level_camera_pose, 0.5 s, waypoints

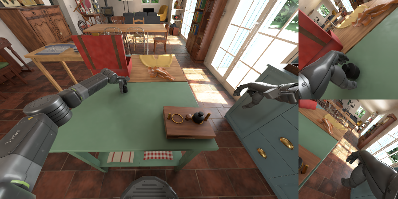R 444 344 337, -1 98 21, -1 -21 98, 57, tips 15 11 124, 24 82 125, 7 82 125, -10 40 66, -21 39 60. L -200 492 614, 1 99 10, -13 10 -99, 77, tips 15 -1 124, 21 -93 126, 4 -92 125, -12 -92 122, -28 -94 108. Base. Head 0 40. Camera 528, 0 71 70, 100 0 0
R611586334499598521499479598057t500500500i500500500m500500500r500500500l500500500 L450623403501599510487510401077t500500500i500500500m500500500r500500500l500500500 B500500500 E500500

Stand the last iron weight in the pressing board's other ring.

Rt500501500 L450624403501599510487510401059t500488500i500510500m500511500r500511500l500510502
